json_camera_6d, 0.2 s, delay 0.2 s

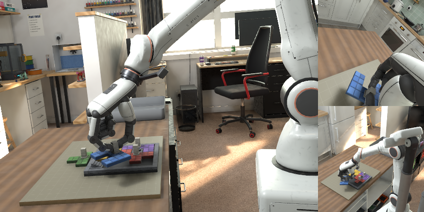R -123 120 897, 7 98 20, -87 16 -46, 0, tips 24 48 154, 27 79 157, 9 61 97, -14 58 87, -29 54 77. Camera 389, -7 -97 -21
{"arm": {"position": [-0.123, 0.120, 0.897], "rotation": [0.481, 0.138, -0.866, -0.874, 0.157, -0.461], "gripper": 0.000, "thumb": [0.024, 0.048, 0.154], "index": [0.027, 0.079, 0.157], "middle": [0.009, 0.061, 0.097], "ring": [-0.014, 0.058, 0.087], "little": [-0.029, 0.054, 0.077]}}

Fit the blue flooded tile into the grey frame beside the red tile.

{"arm": {"position": [-0.115, 0.116, 0.905], "rotation": [0.150, 0.200, -0.968, -0.987, 0.092, -0.134], "gripper": 0.000, "thumb": [0.026, 0.062, 0.148], "index": [0.028, 0.066, 0.149], "middle": [0.009, 0.061, 0.097], "ring": [-0.014, 0.058, 0.086], "little": [-0.028, 0.055, 0.078]}}
